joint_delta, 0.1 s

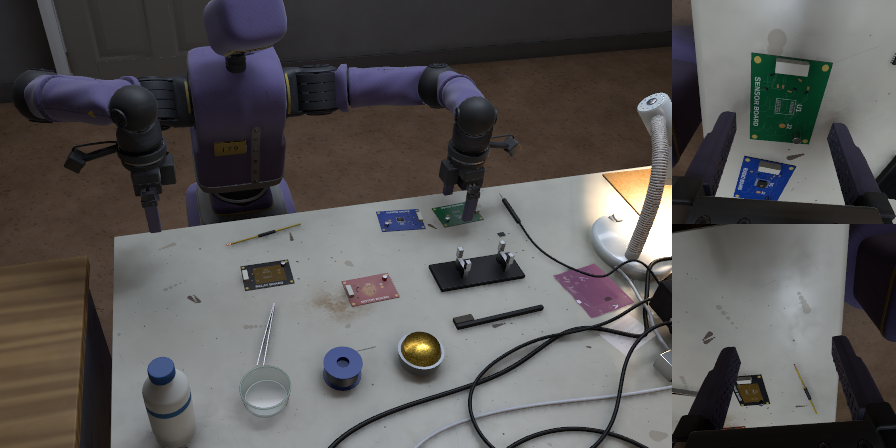R joints 148 47 -106 97 118 -100 139, 400 -171 101, 0 0 -100, -100 1 0, 68. L joints 131 72 -98 87 96 -105 108, 400 355 32, 0 1 -100, 100 7 0, 68. Torso joints 88. Camera 1189 -106 723, -73 21 -65, 25 97 4

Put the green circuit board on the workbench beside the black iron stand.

L476514495509490528492500
